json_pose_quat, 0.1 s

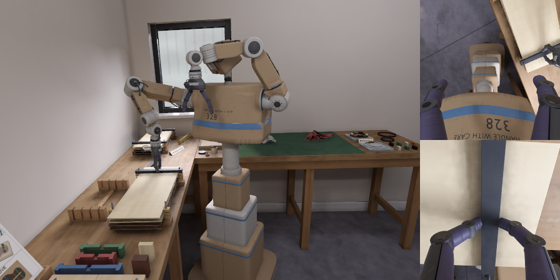R 246 -348 103, 0 1 -100, -92 -40 0, 19, tips 0 -18 145, 0 18 146. L 279 -51 465, 0 0 -100, 0 -100 0, 126, tips 0 75 146, 0 -74 147. Base. Camera 1358 563 688, -85 -44 -29, -45 89 -5
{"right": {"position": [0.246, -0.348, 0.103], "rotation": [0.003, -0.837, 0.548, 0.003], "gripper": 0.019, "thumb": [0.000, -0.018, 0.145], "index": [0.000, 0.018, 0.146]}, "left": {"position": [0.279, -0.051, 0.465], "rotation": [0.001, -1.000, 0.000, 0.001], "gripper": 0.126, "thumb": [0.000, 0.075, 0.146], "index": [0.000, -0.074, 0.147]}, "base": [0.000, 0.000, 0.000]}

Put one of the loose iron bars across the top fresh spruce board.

{"right": {"gripper": 0.005, "thumb": [0.000, -0.011, 0.142], "index": [0.000, 0.007, 0.142]}}
